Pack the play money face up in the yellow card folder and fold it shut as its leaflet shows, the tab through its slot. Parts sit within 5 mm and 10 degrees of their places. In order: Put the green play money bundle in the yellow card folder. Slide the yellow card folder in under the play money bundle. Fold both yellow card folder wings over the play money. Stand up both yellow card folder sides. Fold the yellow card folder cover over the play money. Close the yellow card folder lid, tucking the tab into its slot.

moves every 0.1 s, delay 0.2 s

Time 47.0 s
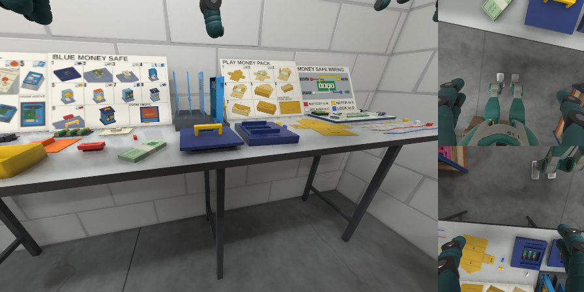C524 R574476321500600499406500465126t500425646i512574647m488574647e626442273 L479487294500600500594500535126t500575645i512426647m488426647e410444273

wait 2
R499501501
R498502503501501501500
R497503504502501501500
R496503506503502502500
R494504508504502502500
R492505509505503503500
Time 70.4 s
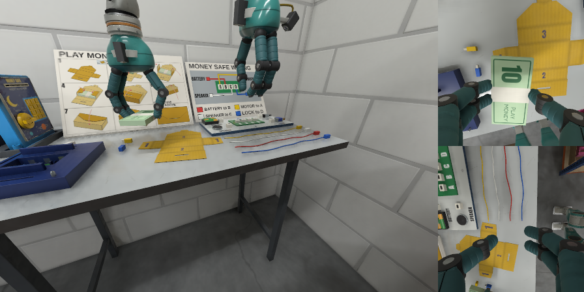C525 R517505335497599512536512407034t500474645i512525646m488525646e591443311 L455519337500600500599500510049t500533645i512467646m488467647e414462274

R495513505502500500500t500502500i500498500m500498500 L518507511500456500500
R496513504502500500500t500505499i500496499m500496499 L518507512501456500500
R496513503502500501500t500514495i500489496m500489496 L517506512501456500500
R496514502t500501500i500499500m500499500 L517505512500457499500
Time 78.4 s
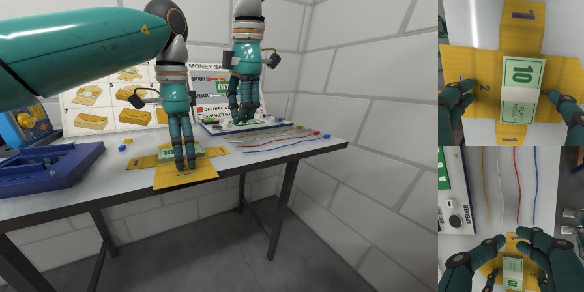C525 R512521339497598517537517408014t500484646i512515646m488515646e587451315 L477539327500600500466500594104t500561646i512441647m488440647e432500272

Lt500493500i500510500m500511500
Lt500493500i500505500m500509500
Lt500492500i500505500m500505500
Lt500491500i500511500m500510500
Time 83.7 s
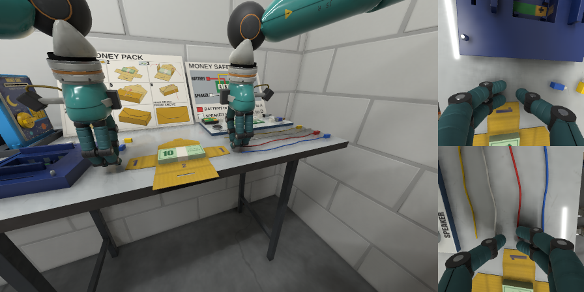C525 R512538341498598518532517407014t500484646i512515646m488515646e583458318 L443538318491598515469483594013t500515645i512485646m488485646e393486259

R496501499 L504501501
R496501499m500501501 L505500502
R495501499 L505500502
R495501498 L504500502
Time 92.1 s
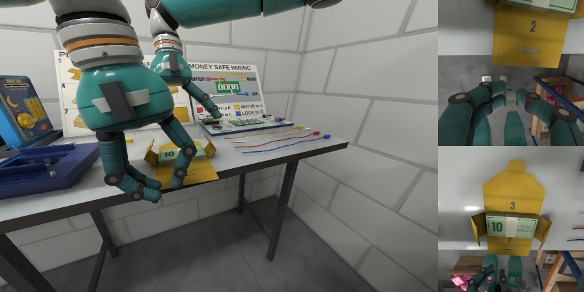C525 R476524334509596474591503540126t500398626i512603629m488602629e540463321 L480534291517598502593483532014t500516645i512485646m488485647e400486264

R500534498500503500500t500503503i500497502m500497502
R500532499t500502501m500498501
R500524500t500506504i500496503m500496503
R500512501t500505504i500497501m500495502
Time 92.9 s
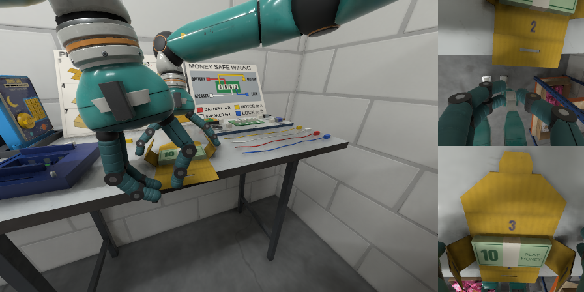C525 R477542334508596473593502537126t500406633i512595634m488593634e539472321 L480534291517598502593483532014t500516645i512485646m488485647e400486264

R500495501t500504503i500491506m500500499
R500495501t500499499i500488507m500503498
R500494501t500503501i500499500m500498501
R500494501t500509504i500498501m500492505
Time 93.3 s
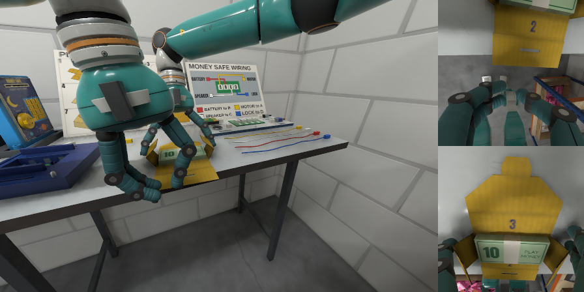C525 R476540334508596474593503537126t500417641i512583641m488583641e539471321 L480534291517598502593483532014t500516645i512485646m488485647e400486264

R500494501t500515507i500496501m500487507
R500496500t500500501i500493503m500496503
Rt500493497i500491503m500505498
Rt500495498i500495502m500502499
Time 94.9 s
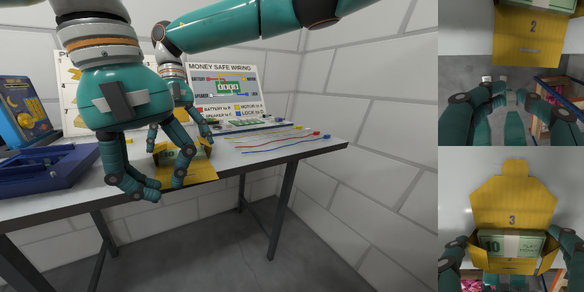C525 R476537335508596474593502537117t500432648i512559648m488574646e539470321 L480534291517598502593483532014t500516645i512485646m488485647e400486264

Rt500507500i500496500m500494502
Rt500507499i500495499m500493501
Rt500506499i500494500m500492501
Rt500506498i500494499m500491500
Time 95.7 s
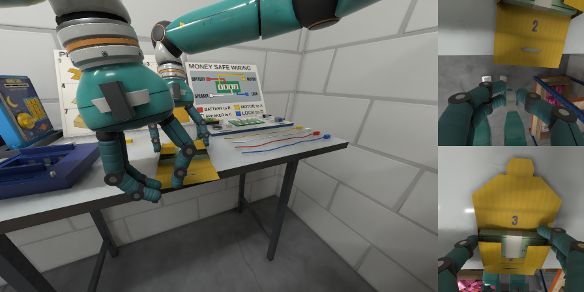C525 R476537335508596474593502537092t500445647i512544647m488563648e539470321 L480534291517598502593483532014t500516645i512485646m488485647e400486264

Rt500513499i500494499m500482501 L498518505
Rt500513499i500495499m500480501 L498519504
Rt500514499i500496499m500479501 L498514506
Ri500497500 L498506509
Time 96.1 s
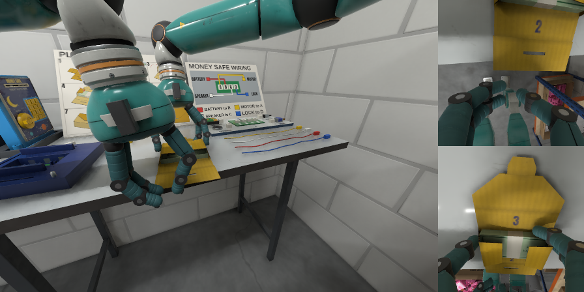C525 R476537335508596474593502537087t500447646i512538646m488564646e539470321 L479539292517598501595483528014t500516645i512485646m488485647e401488263

Rt500513500i500499501m500482502 L497497511
Rt500511500i500502501m500484502 L496489512
Rt500508501i500504501m500486502 L496481513
Rt500505500i500505500m500488501 L496476515501500499500
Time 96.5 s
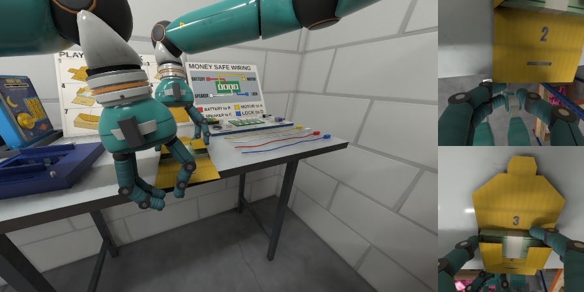C525 R476537335508596474593502537084t500447646i512534646m488564645e539470321 L479542296517598501595483528014t500516645i512485646m488485647e401490263

Rt500503500i500505500m500489501 L495474516502501498500
Ri500504500m500490502 L494473517503500497500i500502500
Rt500503500i500503500m500490502 L493476519504500495500
Rt500505501i500501500m500489502 L493479523505500494500i500502500
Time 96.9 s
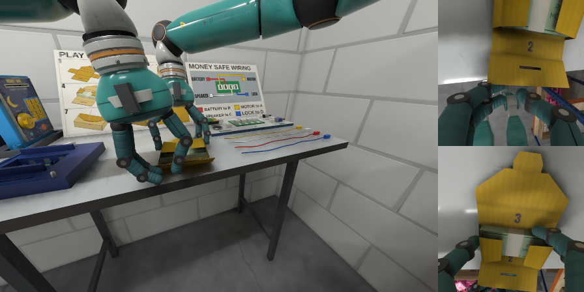C525 R476537335508596474593503537087t500447646i512538646m488564645e539470321 L477533301519598502594481527015t500516645i512483647m488485647e401484265

Rt500508501i500498500m500487502 L492485523505500494500i500502500
Rt500511501i500496500m500484502 L493491521505501495500i500502499
Rt500514500i500494500m500483502 L493497519505501494500i500502499
L493500517503500494500
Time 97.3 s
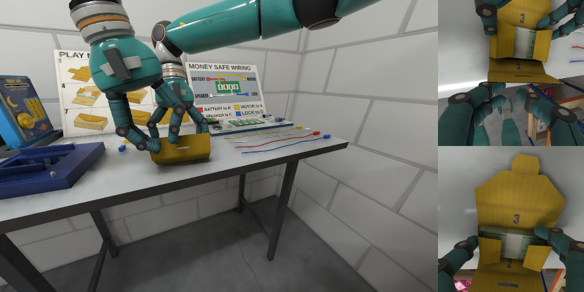C525 R476537335508596474593503537089t500446646i512540647m488563645e539470321 L474524310526596508593472526014t500516645i512485647m488485647e398481264

Rm500482502 L494503515502500494500
Rt500511500i500499500m500484502 L496506513502500495500
Rt500509500i500502500m500486502 L497509509
Rt500507500i500503500m500488502 L498510505i500499501
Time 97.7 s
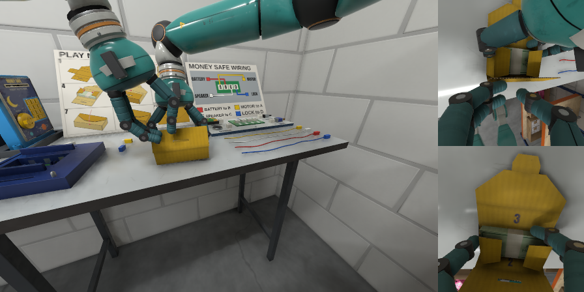C525 R476537335508596474593503537085t500447646i512535647m488563645e539470321 L472524318535593513590463524013t500516645i512486646m488485647e397483262

Rt500505500i500504500m500489501 L499512502
Rt500504500i500504500m500490501 L500511500i500497501
Ri500504500 L500507500
Li500495502
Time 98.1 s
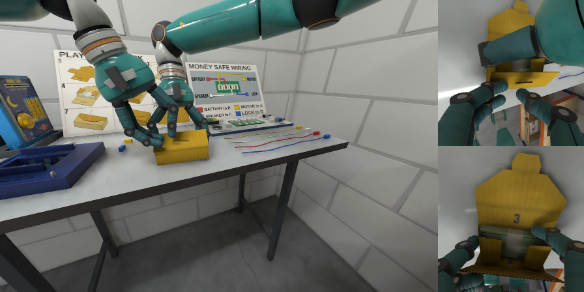C525 R476537335508596474593503537086t500447646i512537647m488563645e539470321 L471528321537592514589461523012t500516645i512488646m488485647e397486261

Rt500506501i500501500
Rt500508501i500498500m500488502 Li500493503
Rt500507501m500491502 Li500492503
Rt500502500i500499500m500497501 Li500491503
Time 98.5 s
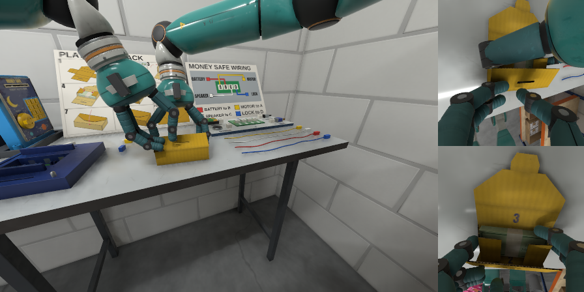C525 R476537335508596474593503537088t500446645i512541647m488563645e539470321 L471529321537592514589461523012t500516645i512489645m488485647e397486261

Rt500499500i500502500m500501500 Li500490504
Rt500497500i500504500m500502500
Rt500496500i500505500m500503500 Li500489504
Rt500495500i500506500m500504500 L500502499
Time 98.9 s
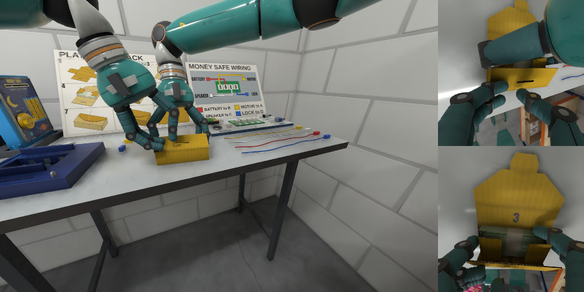C525 R476537335508596473593503537089t500446646i512540647m488564645e539470321 L471529321537592514589461523012t500516645i512488645m488485647e397486261

Rt500487499i500520500m500510500 Li500488503
Rt500486499i500521500m500509501 Li500488503
Rt500487499i500519500
Rt500491498m500499501 Li500490503
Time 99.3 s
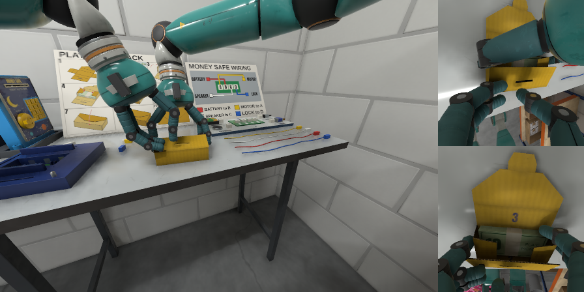C525 R476537335508596474593502537109t500436646i512553647m488572645e539470321 L471529320537592514589461523013t500516645i512486646m488485647e397486261

Rt500498500m500494501
Rt500504501m500492501 L500500500i500495501
R500500501t500506501m500493500 Li500497501
R502500503500503500500 Li500498501
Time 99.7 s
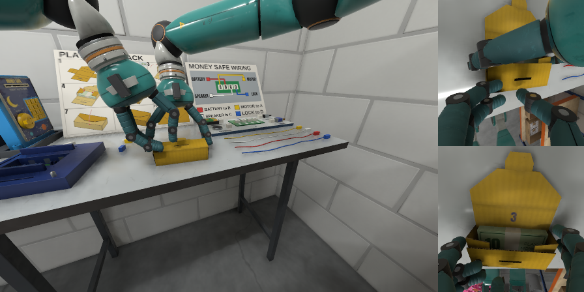C525 R476537335508596474593502537125t500427644i512567647m488572647e539470321 L471529320537592514589461523016t500516645i512480648m488485647e397487261

R503500504500506500500 Li500500501
R503500504t500500501m500501500 L500502501498500499500i500501500
L499504502496500499500
Rt500501500m500501500 L499506502496500499500i500501499
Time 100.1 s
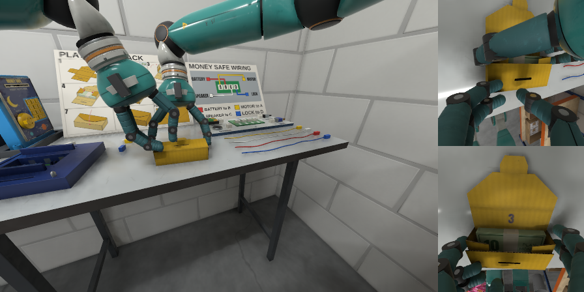C525 R477537336507596473595502533118t500432645i512567647m488566647e540470321 L471529320537592514589461524016t500516645i512480648m488485647e397486261

Rm500499500 L500506501498500499500i500501499
L501506501
L501506500499500500500i500499501
L501505500
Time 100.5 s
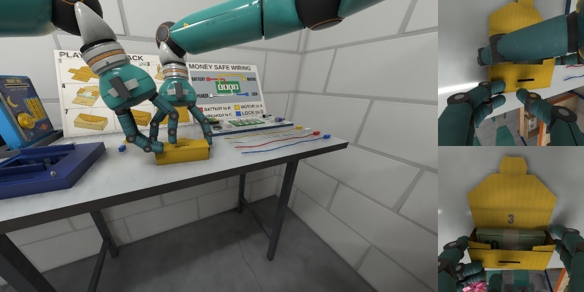C524 R477537336507596473595502532118t500432646i512567647m488567647e541470321 L470531321538592510588461525014t500516645i512485646m488485647e398487261

R500500500
Li500496503
Li500495503m500499500
Li500494503
Rm500499500 L502505500
Li500493504
Li500492504
Lm500499500
Li500491504
Li500490504
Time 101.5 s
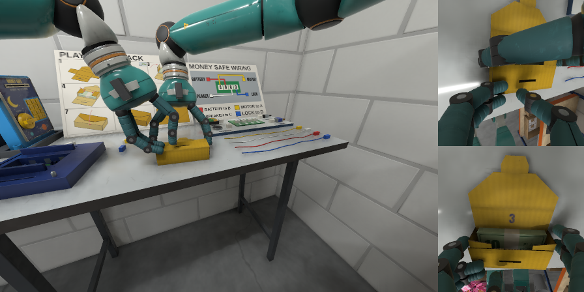C524 R477537336507596473595502533117t500432645i512567647m488567646e541470321 L470531321538592510589461526013t500516645i512488645m488485647e398487262

Rt500495500i500504500m500503501
R499500502i500505500m500505501 L501506500i500489504
R498499505500499500500m500505500
R497498510t500498500m500502500 Li500488505
R496497516t500505500i500496500m500496500
R495496520t500514500i500488500m500489500 Li500487505
R495496522t500513500m500489500 Li500486505
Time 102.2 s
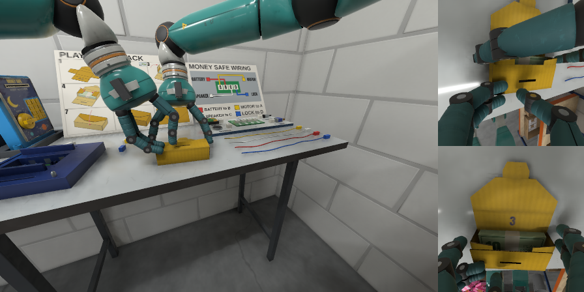C524 R476537338507596473594502533126t500427645i512572647m488572647e539470321 L470531321538592510589461526013t500516645i512488645m488485647e398487262

R495496521t500509500i500490500m500490500
R495496518500500500500t500505500i500489500m500490500 Li500485505
R497497511t500504500i500489500m500490500
Rt500505500i500489500m500490500 L501506500i500484505
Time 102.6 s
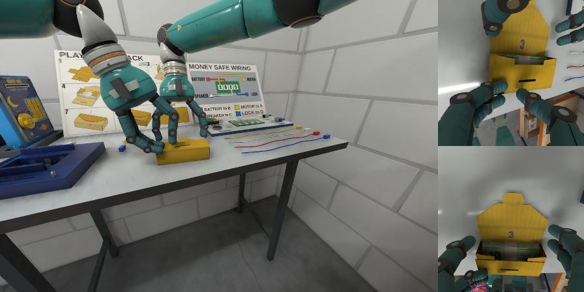C524 R474535347507596473594503533102t500441646i512560647m488560647e530470319 L470531321538592510589461526013t500516645i512488646m488485647e398487262

Rt500506500i500489500m500490500
R500501501t500507500i500489500m500489500 Li500483505m500501500
Rt500508500i500489500m500489500 Li500483505
Rt500508500i500489500m500489500 Li500482505
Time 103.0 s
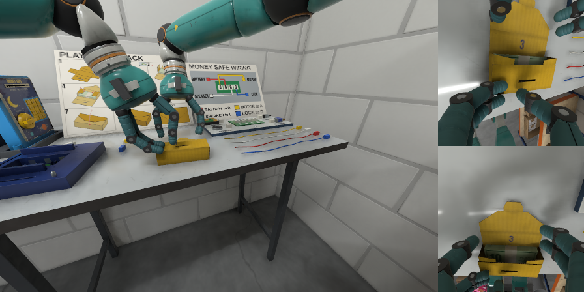C524 R474534349507596473594503533085t500446646i512547647m488549647e527469317 L470531321538592510589461526013t500516645i512487646m488484647e398487262

Rt500508500i500488500m500488500
Rt500508500i500488500m500488500 Li500482505
Rt500509500i500487500m500487500 Li500482505
Rt500512500i500487500m500487500 Li500481505
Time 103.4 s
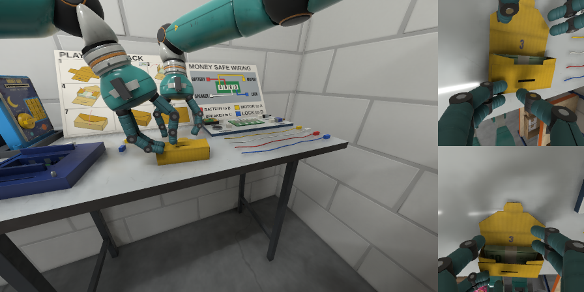C524 R474534349507596473594503533063t500455646i512534647m488536647e527469317 L470531321538592510588461525013t500516645i512487646m488485647e398487262

Rt500512500i500488500m500487500
Rt500512499i500494499m500493499
Rt500513499i500495499m500494499 Li500480505
Rt500513500
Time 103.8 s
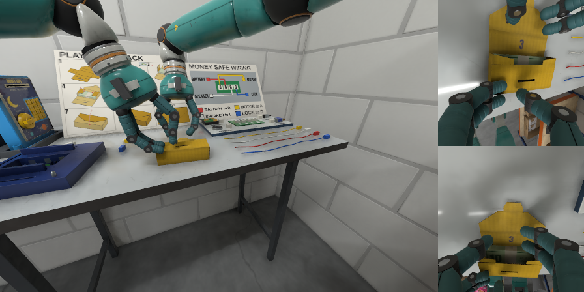C524 R474534349507596473594503533036t500468646i512520647m488521647e527469317 L470531321538592510588461525013t500516645i512486646m488485647e398487262

Rt500503499i500495499m500495499
Rt500501500i500499500m500499500
Rt500503500i500499500m500499500 Li500480505
R499500502501501501500t500499501i500501501
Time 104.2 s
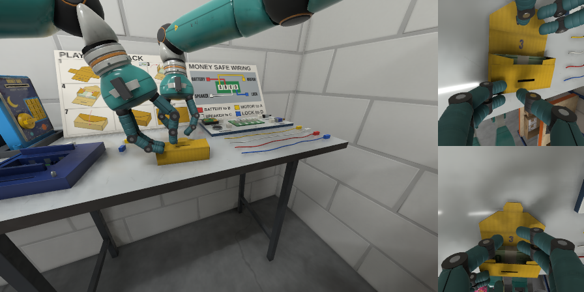C524 R474534349507596473594503533017t500481645i512515646m488515646e527469317 L471531321538592510588461525014t500516645i512486646m488485647e398487262

R498500504501502502500t500504500m500501500 Li500479505
R498500505502503504500t500506497i500495498m500495498
R496500506504503505500t500501500i500501500m500501500
R496500508504503505500t500501501 Li500479506m500501500
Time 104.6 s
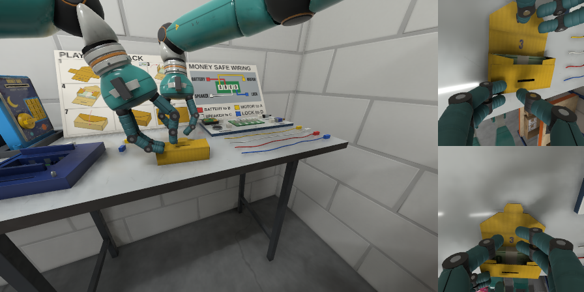C524 R473534350505596474595504532017t500481646i512515647m488515646e527469318 L471531321538592510588461525014t500516645i512486646m488485647e398487262

R495500508504504506500i500503501m500502501
R495500508504504506500m500501501
R496500508505503506500 Li500479505m500501499
R496500508505503505500
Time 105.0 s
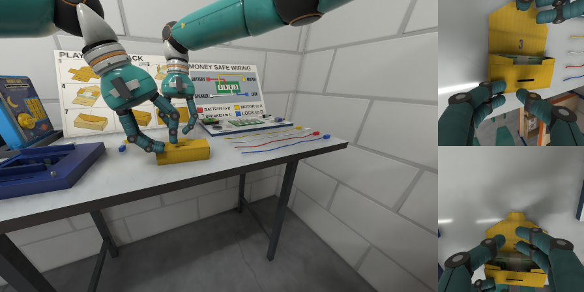C524 R471534353496598480596509528014t500484646i512515647m488515646e532469319 L471531321538592510588461525014t500516645i512486646m488485647e398487262

R496501508504504505500 Li500479505m500499500
R496503507503503505500
R497506507502502503500
R498507506 Li500478505
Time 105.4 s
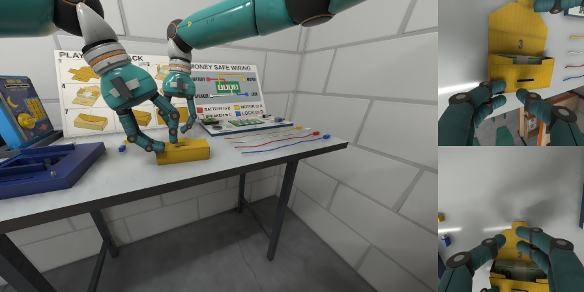C524 R469534356488598487596515524014t500484646i512515647m488515647e537469321 L471531321538592510588461525013t500516645i512485647m488486646e398487262

R498507505
R499508503
R499509500
R500509500
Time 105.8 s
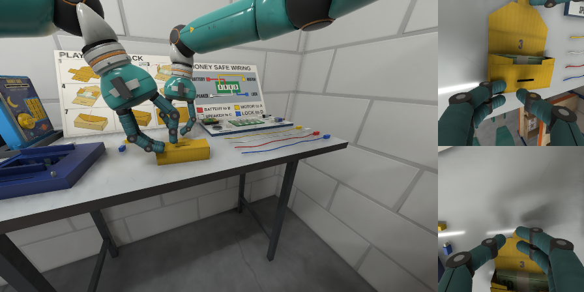C524 R469536359485598489596517522014t500484646i512515647m488515647e537470321 L471531321538592510588461525014t500516645i512485647m488485646e398487262

R500507500
R501505499
R501502497
R501502497
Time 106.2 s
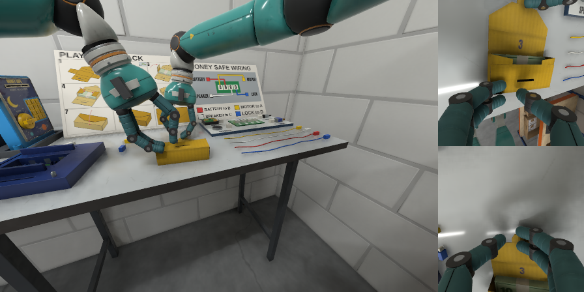C524 R469539358485598489596517522014t500484646i512515647m488515647e536472320 L471531321538592510588461525014t500516645i512485647m488485646e398487262

R501502497
R501502498500500500500m500501500 Li500478504
hold
hold
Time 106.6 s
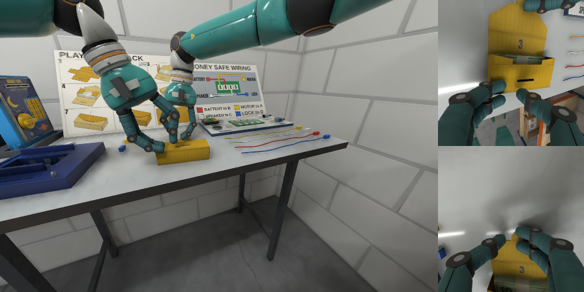C524 R469539357485598489596517522013t500484646i512514646m488514646e538472321 L471531321538592510588461525014t500516645i512485647m488485646e398487262

R500500497506500502500i500502501m500502501
R501499496512500503500 Li500478505
R502498495513500503500m500502501e525489505
R501499496511500503500e520489503
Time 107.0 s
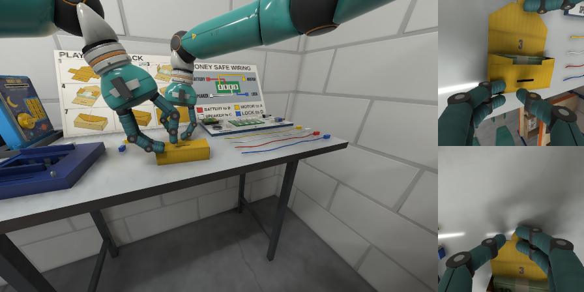C524 R469539357484598493596517523013t500484646i512515647m488514646e541471321 L471531321538592510588461525014t500516645i512485646m488485646e398487262

R501499496512500504500i500501500
R502499495513500504500
R502499494513500503500
R502499495511500503500i500499500
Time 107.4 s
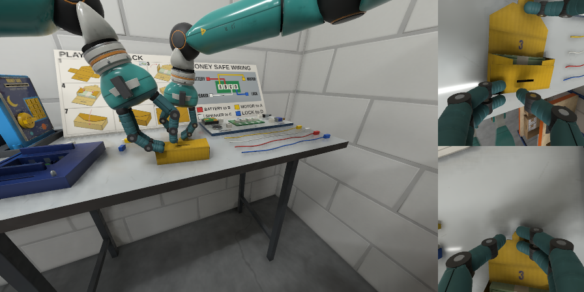C524 R471536356479597512595517528014t500484646i512516647m488515647e552465324 L472529321538592510588461526014t500516645i512485646m488485646e400485261

R501499496
R501499497499500500500
R501498498493500498500m500499500
R500497499489500497500
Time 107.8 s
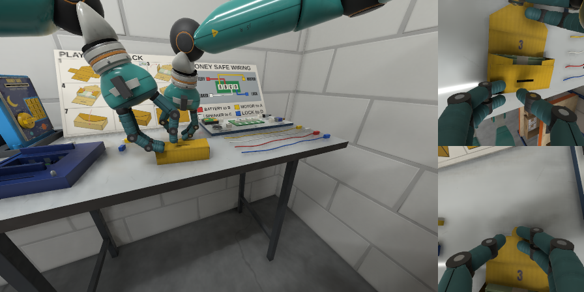C524 R472536354475593526594516530014t500484646i512515647m488516647e557463324 L472529322538592510588461526014t500516645i512485646m488485646e400485261

R499498500486500497500
R499499499486500496500
R499500499488500497500 Li500479506
R499501499490500497500
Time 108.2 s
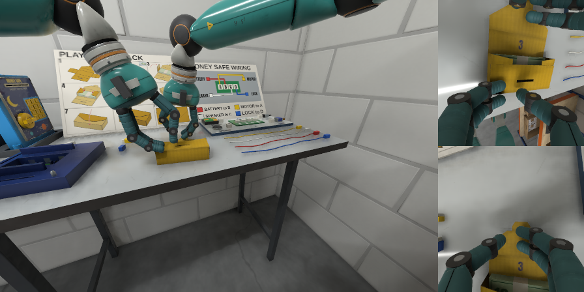C524 R472535353478597513595517528014t500484646i512515647m488515647e554463324 L472529322538592510588461526014t500516645i512485646m488485646e400485261

R500503499492500498500
R499503498493500498500
R500504497495500499500
R500505498497500499500
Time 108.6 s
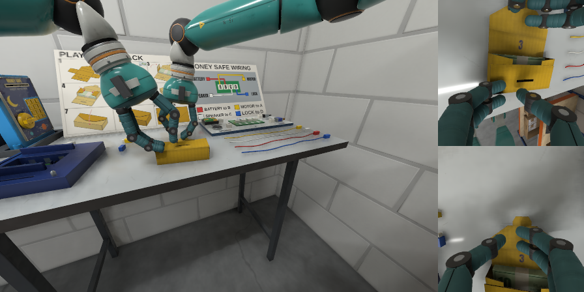C524 R472535352483598498595517525014t500484646i512515647m488515647e549465324 L472528322538592510588461526014t500516645i512485647m488485646e400485261

R500504499
hold
R500501501
hold
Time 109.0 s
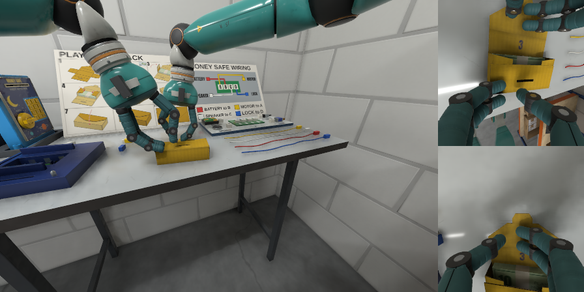C524 R472536350484598493596517524014t500484646i512515647m488515647e548467324 L472528322538592510588461526014t500516645i512485647m488485646e400485261

Li500479504
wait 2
R499501501
hold
R500501501
hold
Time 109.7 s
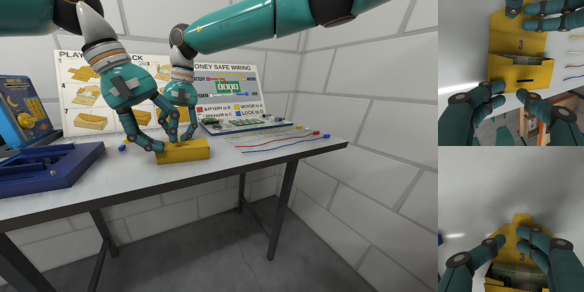C524 R472536350484598493596517524014t500484646i512515647m488515647e548467324 L472529322538592510588461526014t500516645i512485647m488485646e400485261

hold
R499494504501501501500
R499488509503501501500
R497490515
R496497518
R496504515
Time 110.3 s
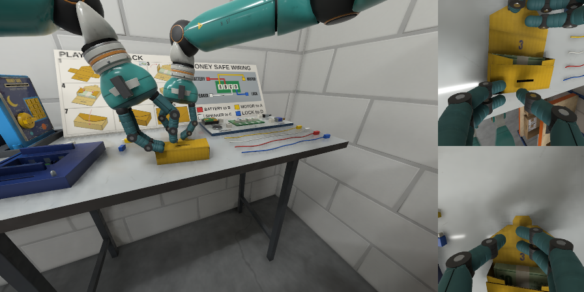C524 R472534352483598495596518524014t500484646i512515647m488515647e548465324 L472529322538592510588461526014t500516645i512485647m488485646e400485261

R497508510
R499510505
R500509500
R501505497
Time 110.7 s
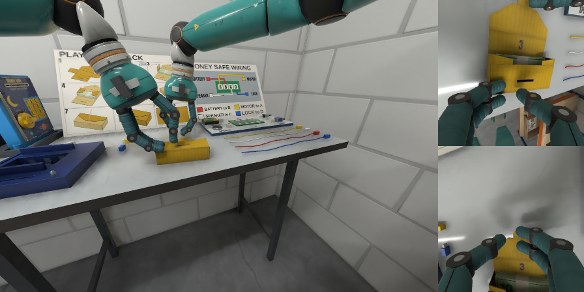C524 R469536358483598495596517523014t500484646i512515647m488515647e542468322 L471530321538592510588461525014t500516645i512485646m488485646e398487262

R501500495
R501498495
R501498496
R501498496
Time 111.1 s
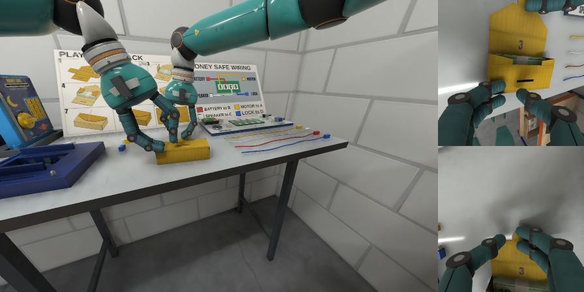C524 R471536357483598496596517524014t500484646i512515647m488515647e544467323 L472529322538592510588461526014t500516645i512485646m488485646e400485261

R500498497
R500499498
R501499498
R501499497
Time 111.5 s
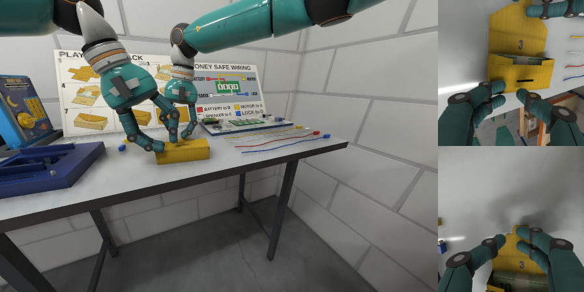C524 R471535355483598496596517524014t500484646i512515647m488515647e546466323 L472529322538592510588461526014t500516645i512485646m488485646e400485261

R500499497
R500500497 Li500480505
R501500497
R501501497
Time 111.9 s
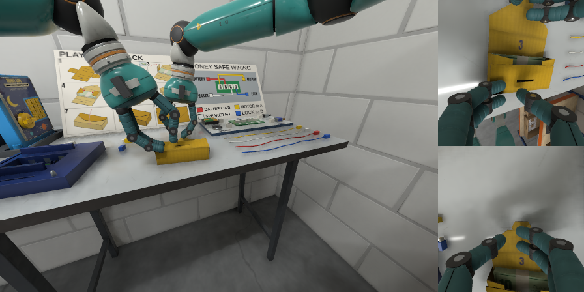C524 R471535354483598496596517524014t500484646i512515647m488515647e547466323 L472529322538592510588461526014t500516645i512485646m488485646e400485261

R501502497
R501503497
R501504497498500500500
R500505497
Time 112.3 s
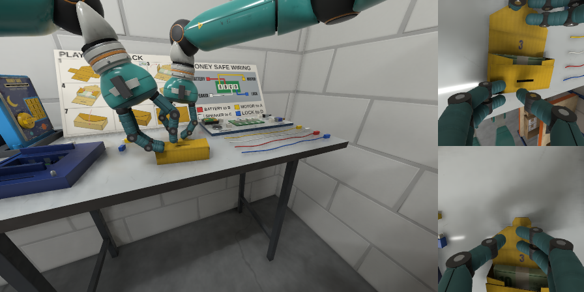C524 R472535352483598496596517524014t500484646i512515647m488515647e548466324 L472529322538592510588461526014t500516645i512485646m488485646e400485261

R500505498498500499500
R500504499
R500502500
hold
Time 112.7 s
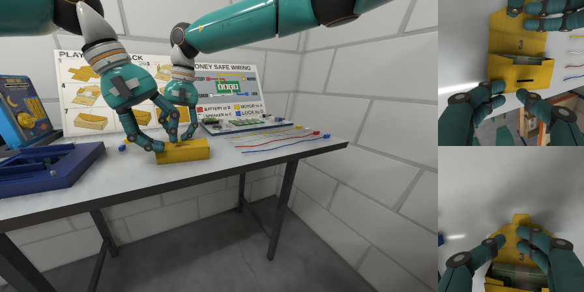C524 R472536351484598493596517523014t500484646i512515647m488515647e548467324 L472529322538592510588461526014t500516645i512485646m488485646e400485261

hold
R497497512503501501500
R494495523506501502500
R492497529505500501500
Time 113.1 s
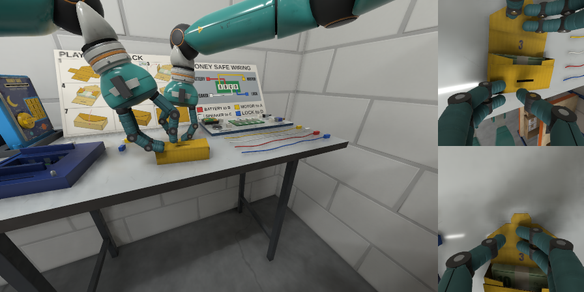C524 R472537351484598493596517523014t500484646i512515647m488515647e548467324 L472529322538592510588461526014t500516645i512485646m488485646e400485261

R492501529
R494504522
R497507512
R499507505
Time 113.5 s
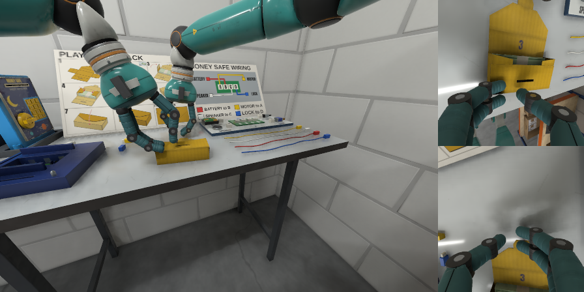C524 R469536363483598499596517524014t500484646i512515647m488515647e542467322 L472529322538592510588461526014t500516645i512485646m488485646e400485261

R500505501
R501503498
R501503496
R501502496
